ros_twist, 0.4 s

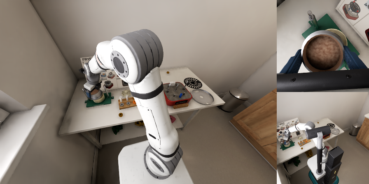R 529 330 133, 23 30 -93, 80 -60 0, 83. Base. Head -14 46. Camera 1 131 608, 68 -17 -72, -24 -97 0

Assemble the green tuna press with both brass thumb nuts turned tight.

twist: {linear: {x: 0.060, y: -0.004, z: -0.042}, angular: {x: 0.00, y: 0.00, z: 0.00}}
gripper: {position: 0.074}
cmd_vel: {linear: {x: 0.000, y: 0.000}, angular: {z: 0.000}}
head: {pan: 0.00, tilt: 0.00}
